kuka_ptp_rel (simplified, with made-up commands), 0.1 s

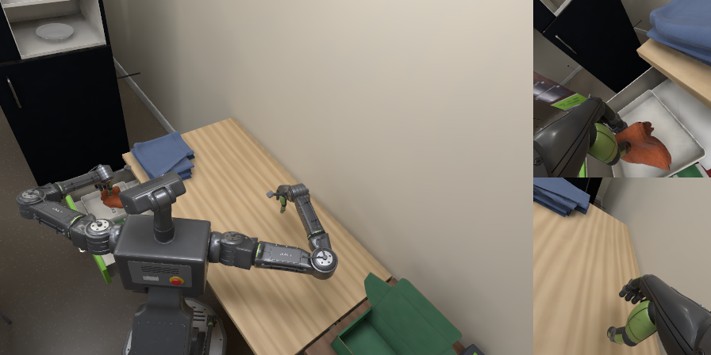R joints 66 103 -57 121 92 -59 12, 373 -418 990, 0 0 -100, 99 17 -1, 57, tips 15 10 125, 21 83 125, 4 83 125, -12 84 121, -27 86 109. L joints 77 68 -91 107 48 -73 86, 487 380 827, -5 -5 -100, -79 -60 7, 7, tips 10 -26 124, 22 -47 125, 4 -49 126, -13 -49 122, -28 -84 110. Torso joints 365. Base. Camera -652 -202 2217, 69 -9 -72, 2 -99 14

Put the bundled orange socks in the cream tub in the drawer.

R: GRIP(57.3)
L: PTP_REL {A1 -0.34, A2 -0.32, A3 0.11, A4 -1.30, A5 2.13, A6 0.55, A7 -1.30}
L: GRIP(0.0)
